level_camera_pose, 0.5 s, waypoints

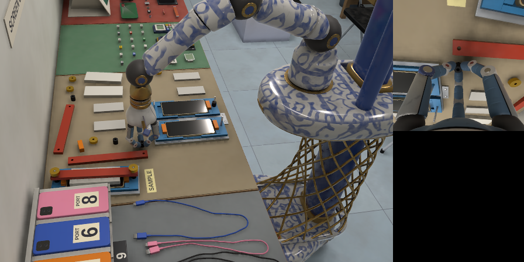R -111 870 929, 0 100 0, -97 0 25, 10, tips 0 -14 146, 11 7 145, -10 6 146. Base. Camera 892, 4 66 75, 100 -7 0
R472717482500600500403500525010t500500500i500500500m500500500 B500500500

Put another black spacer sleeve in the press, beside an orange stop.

R483705486500600500402500519000t500509496i489494494m511493494
